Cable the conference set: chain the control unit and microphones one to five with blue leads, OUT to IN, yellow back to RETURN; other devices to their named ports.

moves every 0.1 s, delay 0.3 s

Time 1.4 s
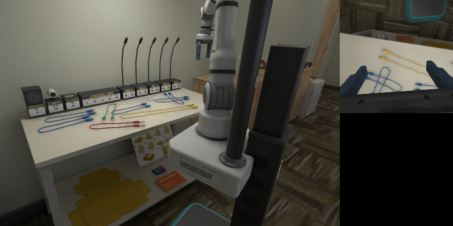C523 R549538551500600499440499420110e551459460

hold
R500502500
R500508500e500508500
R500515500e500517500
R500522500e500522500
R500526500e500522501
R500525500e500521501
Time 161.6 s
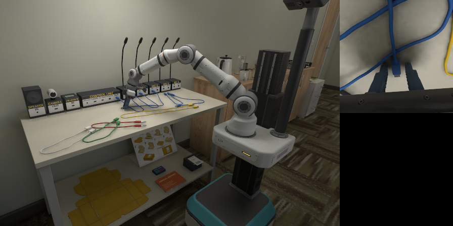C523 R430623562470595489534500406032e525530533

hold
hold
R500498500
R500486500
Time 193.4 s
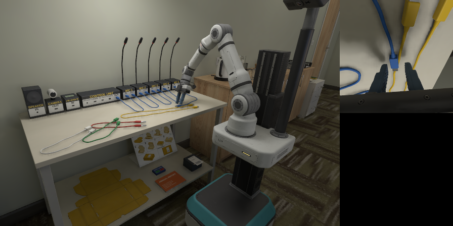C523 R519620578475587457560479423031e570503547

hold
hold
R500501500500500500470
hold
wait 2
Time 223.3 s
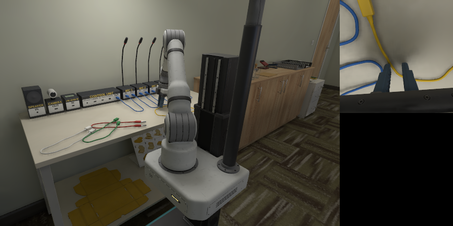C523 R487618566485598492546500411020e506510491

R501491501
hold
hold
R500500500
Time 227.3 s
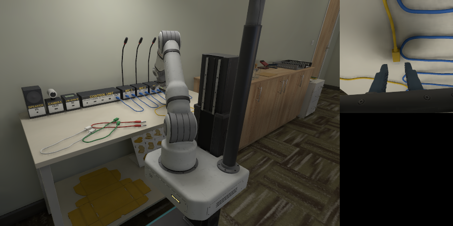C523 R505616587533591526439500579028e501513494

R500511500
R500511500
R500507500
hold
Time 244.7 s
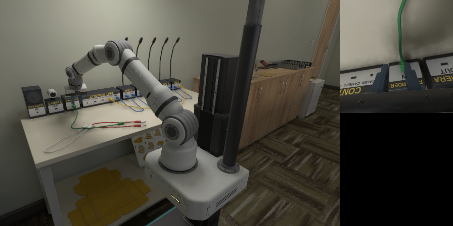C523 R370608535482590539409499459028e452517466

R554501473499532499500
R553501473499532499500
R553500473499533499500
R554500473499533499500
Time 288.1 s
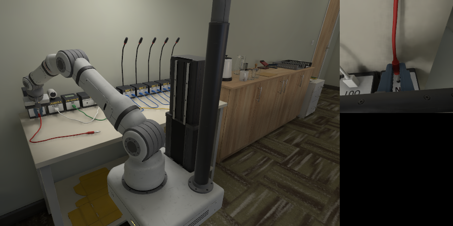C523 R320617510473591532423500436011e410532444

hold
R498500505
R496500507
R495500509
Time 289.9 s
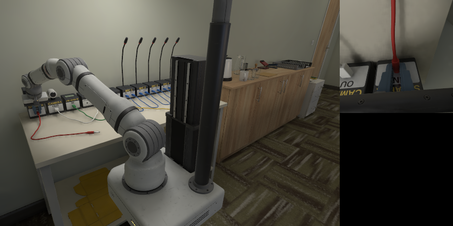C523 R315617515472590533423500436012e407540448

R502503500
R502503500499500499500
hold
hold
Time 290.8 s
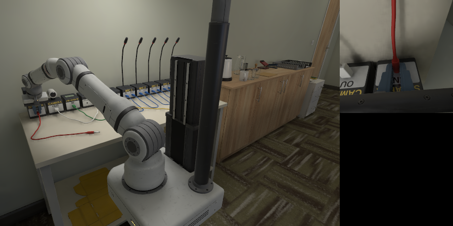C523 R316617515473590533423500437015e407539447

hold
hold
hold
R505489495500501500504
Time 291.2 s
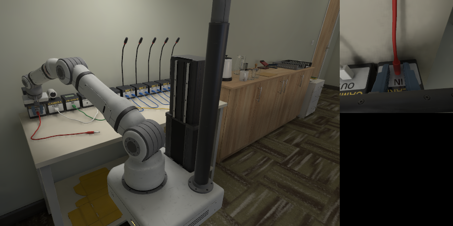C523 R316618515473591533422500437025e407539447

R512479490500504500500
R526476482500513500500
R538482477499522500500
R546489474499530500500
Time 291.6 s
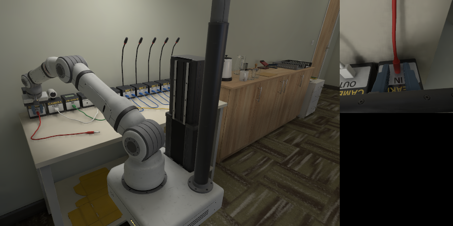C523 R318613513474590534421500439026e409534445

R551496474499534500500
R552500474500536500500
R553499474500537499500
R553499474499537499500
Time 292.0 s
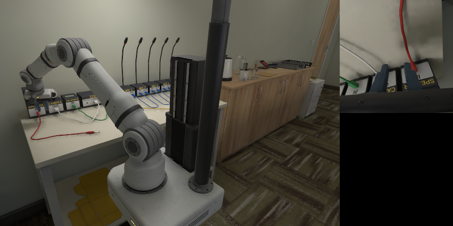C523 R340608502491591541402499481029e418518436

R553500475499537499500
R553499474499537500500
R553499473500537500500
R553499474499537499500
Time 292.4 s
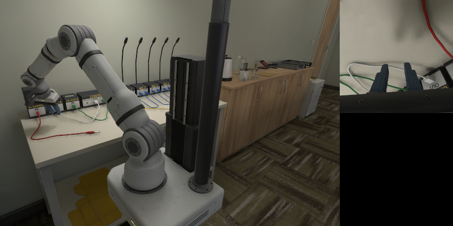C523 R363607492514591540406499535029e425509430

R553499474499537499500
R552500474499536499500
R549501476499534500500
R536506482499526500500
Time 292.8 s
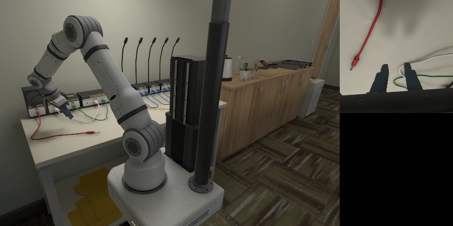C523 R383607482530591529432499574029e433502427

R523509489500517499500
R511507494500508499500
hold
hold
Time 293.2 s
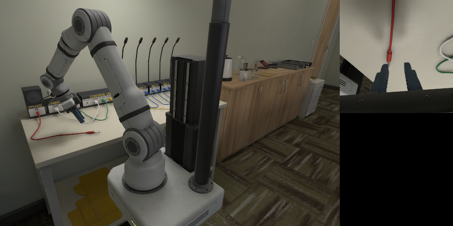C523 R399609475540591515466499594029e438499426

hold
hold
hold
R508509500500506500500
R516518499500512500500
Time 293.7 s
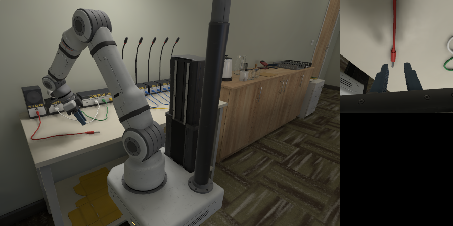C523 R400609474540591514467500594029e439499426

R516522499499511500500
R510522499500507500500
R505521500
R502518500
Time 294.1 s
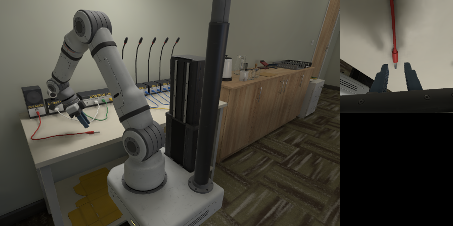C523 R405615474541591509478500598029e438500429

R500510500
hold
hold
R500500500500500500471
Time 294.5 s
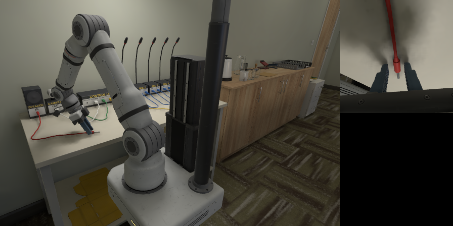C523 R406623474542591508481500598029e435503432

hold
hold
hold
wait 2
R500498500
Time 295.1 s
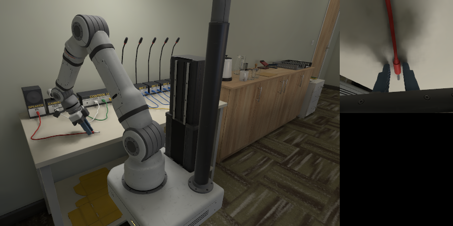C523 R406623474542591508481500598012e435503432

R500487500
R499475502499498501500
R496468514498492506500
R492469528497484510500
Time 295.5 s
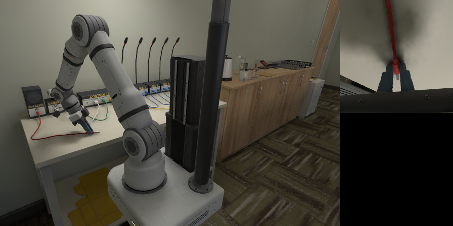C523 R406622474542591508481500598012e436502431

R490481538496475512500
R488493542496469511500
R489499541496466508500
R489500538497465505500
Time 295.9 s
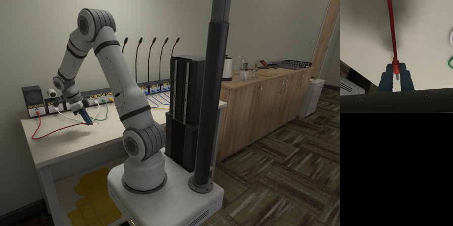C523 R403609484527595511459501591012e444497430

R490500535498465503500
R490500534499464501500
R491500533500464500500
R491500533501464500500
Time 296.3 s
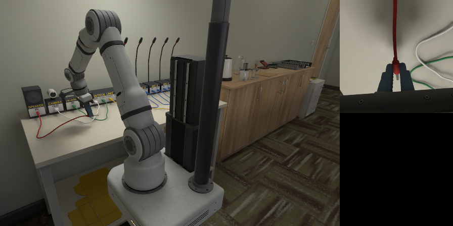C523 R397609501512598516420500560012e445500436

R491500533501464500500
R490500534502464500500
R490500536504464500500
R489499537506465501500
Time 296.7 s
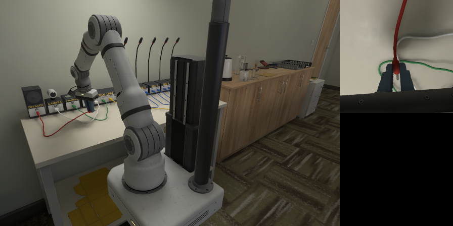C523 R393609515502598519401500511012e444504443

R488500541510467503500
R487502544513469505500
R485507542512476505500
R484513537509483505500
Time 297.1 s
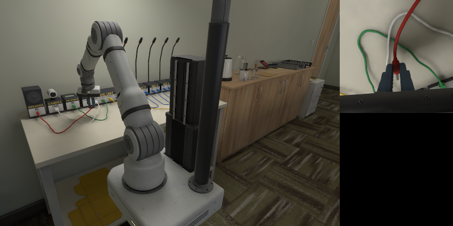C523 R388609529491597524406499466012e443508451

R485516527505491504500
R489514517502497502500
R494508507501499500500
R498503502
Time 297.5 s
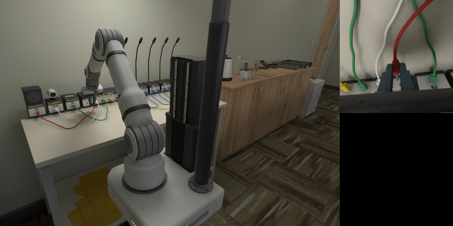C523 R381614547474591532422500437012e442516460

hold
hold
hold
hold
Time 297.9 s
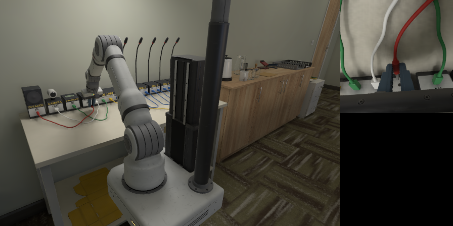C523 R379616549473591533423500437012e441519461

hold
R495500503
R491500507
R491501508
R493500508
R493499507
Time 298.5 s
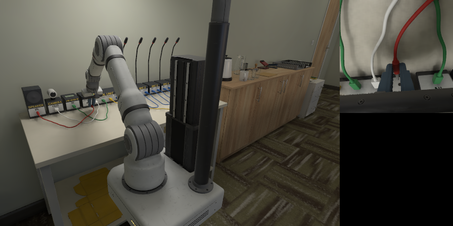C523 R378616550473591533423500437012e439520462

R494500506
R495500506
R496500506
R497500504
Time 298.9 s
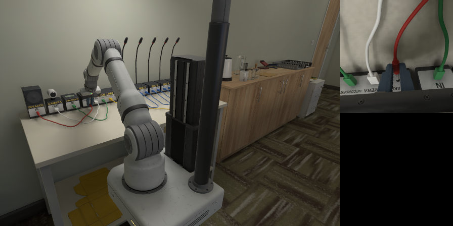C523 R375617553474591532423500437012e438524464

hold
hold
hold
hold
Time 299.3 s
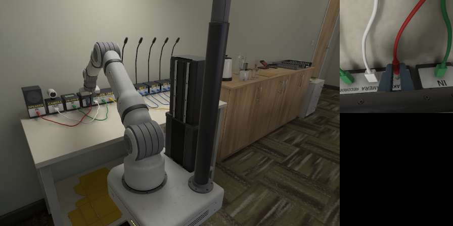C523 R373617555473591533423500437012e437525465

hold
R498500502
R497500504
R496500505
R495500507
R494500508501500501500
R494500507
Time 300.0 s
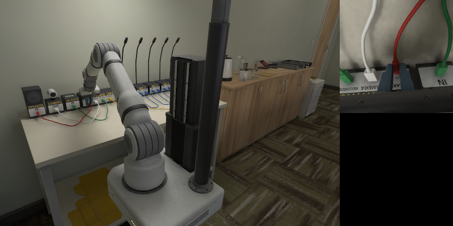C523 R373617556474591532423500437012e436527466

R493500509502500502500
R492500510503500502500
R490500512504500503500
R490500511504500503500
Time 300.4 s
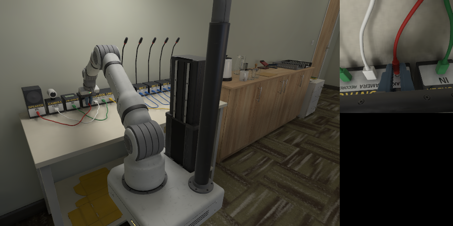C523 R372617557474591531423500437012e435529468

R493500508
hold
hold
R496500504
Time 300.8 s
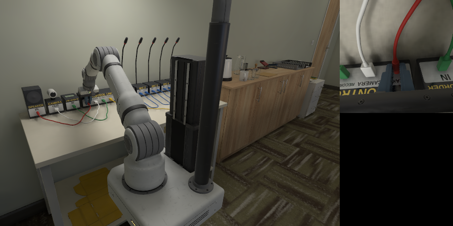C523 R370617559473590533423500437012e435530468

R497500503501500501500
R499500500500500500500
R501500499
R501500498499500500500
R501500498499500499500
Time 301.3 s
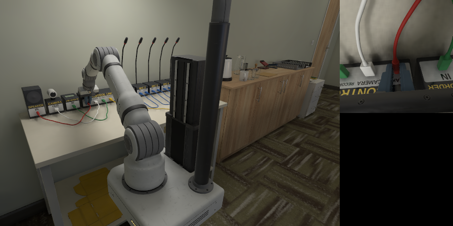C523 R370616559473590533423500437012e435530468

hold
hold
R501500498500500500513
hold
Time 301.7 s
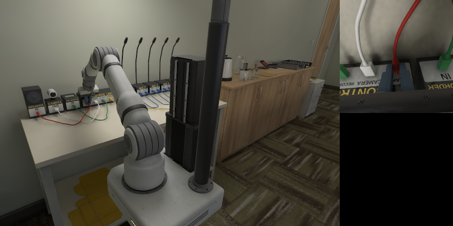C523 R370616559473590533423500437012e435530468

hold
hold
hold
hold
hold
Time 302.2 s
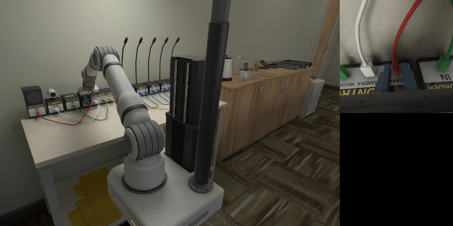C523 R370616559473590533423500437025e435530468

hold
R504489495
R509476488
R517465478
R523464471
R527466465
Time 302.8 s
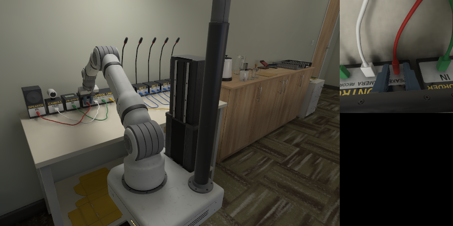C523 R371614558473590533423500437025e437525465

R529469463
R530471463
R529472464
R523478471
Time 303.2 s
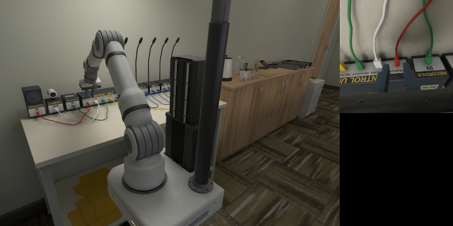C523 R383597543473590534423500437025e447508452

R516485480
R508493491
hold
hold
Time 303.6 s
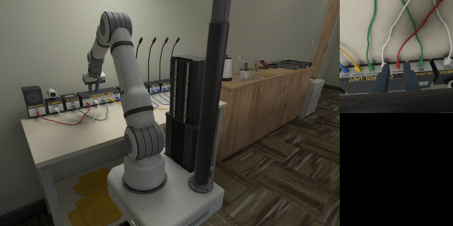C523 R393588531473590534423500437025e456497439

R499500500
hold
hold
hold
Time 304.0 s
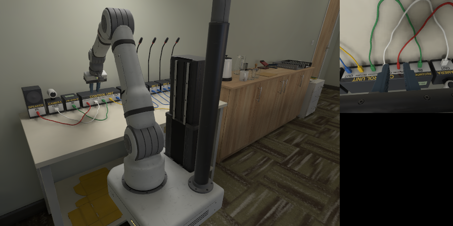C523 R394587530473590533423500437025e456497439

hold
hold
hold
hold
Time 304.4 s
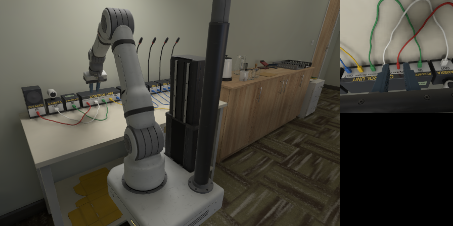C523 R394587530473590533423500437025e456497439

hold
hold
hold
hold
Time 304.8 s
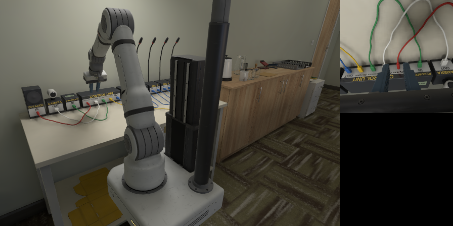C523 R394587530473590533423500437025e456497439

done
